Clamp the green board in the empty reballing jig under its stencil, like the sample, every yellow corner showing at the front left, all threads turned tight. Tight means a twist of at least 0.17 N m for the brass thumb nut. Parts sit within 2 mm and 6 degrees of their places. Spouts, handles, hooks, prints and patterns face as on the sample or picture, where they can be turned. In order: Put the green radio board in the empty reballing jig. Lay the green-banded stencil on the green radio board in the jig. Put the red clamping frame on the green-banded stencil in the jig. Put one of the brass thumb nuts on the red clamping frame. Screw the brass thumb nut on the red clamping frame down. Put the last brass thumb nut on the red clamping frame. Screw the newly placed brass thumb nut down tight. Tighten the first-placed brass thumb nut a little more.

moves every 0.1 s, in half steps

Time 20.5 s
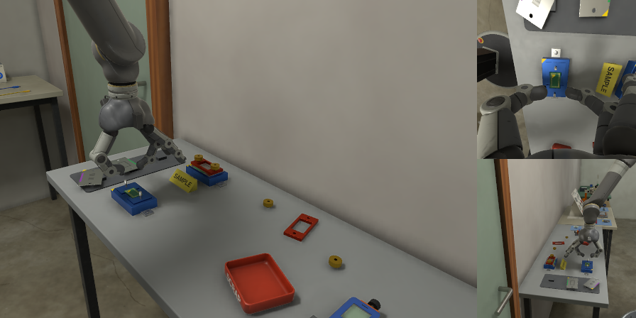C524 R443593436500600501573499568030t500472658i530620660m500525661r470620660e414447381

Rr500504497
hold
hold
Rt500499502i500501499m500501501
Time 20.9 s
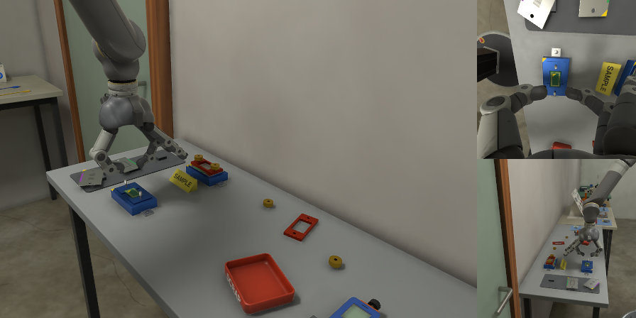C524 R443593436500600500573500568030t500472658i530623658m500525661r470625657e414447381

Rt500489511m500512510
Rt500466521m500535519
Rt500449518m500553516
Rt500448507i500502498m500546507
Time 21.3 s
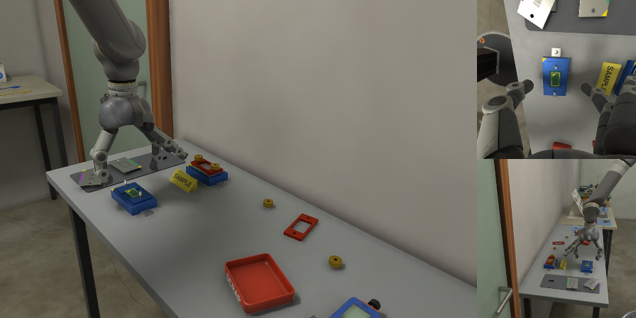C524 R443593436500600500573500568113t500433680i530623658m500569681r470625657e414447381

Rt500466498m500529499
Rt500483496m500514498
Rm500507498
hold
